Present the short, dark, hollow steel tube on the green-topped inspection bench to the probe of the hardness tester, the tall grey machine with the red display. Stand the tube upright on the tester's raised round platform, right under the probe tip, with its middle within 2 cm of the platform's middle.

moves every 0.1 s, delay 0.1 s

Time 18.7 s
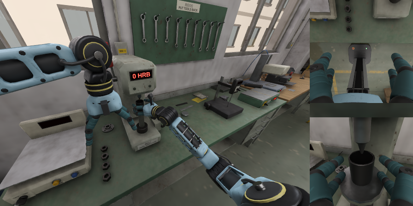C530 R480581379434521572573500568068t519458631i519542631m481541631r481458631e569609299 L468559308500600500589500546112t519566631i519434631m481434631r481566631e420517250

R508499489
R516498481
R524498473
R530498466e534502479
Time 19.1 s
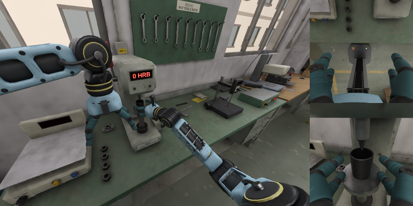C530 R484581375434520572573500568068t519458631i519542631m481541631r481458631e571610297 L468559308500600500589500546112t519566631i519434631m481434631r481566631e420517250

R533498461e539500474
R533498461
R530498464
R523498471
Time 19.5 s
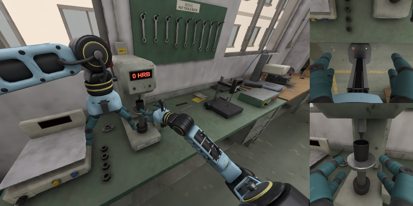C530 R496580362434520572574500568068t519458631i519542631m481541631r481458631e586610287 L468559309500600500589500546112t519566631i519434631m481434631r481566631e420517251

R516498479
R509499488
hold
R501499497
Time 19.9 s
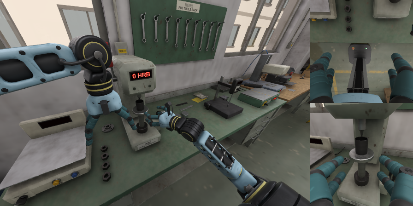C530 R500580358434520572573500568068t519458631i519542631m481541631r481458631e590610282 L468559309500600500589500546112t519566631i519434631m481434631r481566631e420517251

hold
R500499498
hold
hold
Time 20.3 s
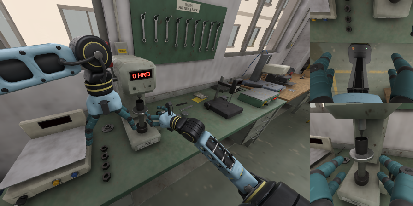C530 R500580357434520572573500568068t519458631i519542631m481541631r481458631e590610282 L468559309500600500589500546112t519566631i519434631m481434631r481566631e420517251

hold
hold
hold
hold
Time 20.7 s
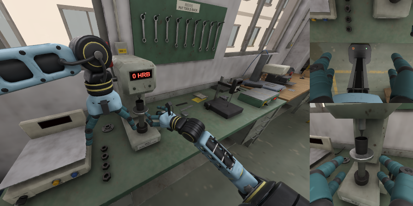C530 R500580357434520572573500568068t519458631i519542631m481541631r481458631e590610282 L468559309500600500589500546112t519566631i519434631m481434631r481566631e420517251

done
